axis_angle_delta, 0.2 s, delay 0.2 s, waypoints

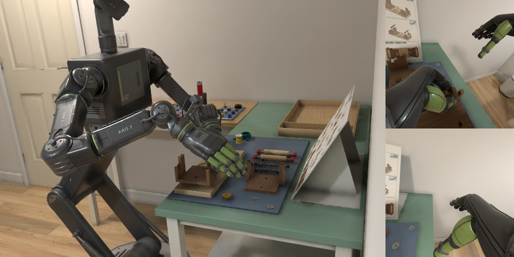R 586 -314 173, 36 28 -89, 87 -44 21, 96, tips 15 -12 123, 21 106 124, 4 106 125, -13 107 122, -28 104 102. L 476 -168 97, -13 -74 -66, -99 15 2, 5, tips 15 -35 125, 20 -55 125, 4 -55 125, -13 -53 122, -28 -52 109. Base. Camera 927 -1214 608, -41 85 -31, 91 41 -9

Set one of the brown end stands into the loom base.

right position: 0.0 0.0 0.0; thumb: 0.0 0.0 0.0
left position: 0.0 0.0 -0.5; rotation: 0.41 -0.91 0.10 0.3; gripper: 0.0; thumb: 0.2 -2.2 -0.9; index: 0.0 1.1 -0.4; middle: 0.0 0.4 -0.3; ring: 0.1 0.4 -0.1; little: 0.0 0.0 0.0
base: 0.0 -0.1 0.0
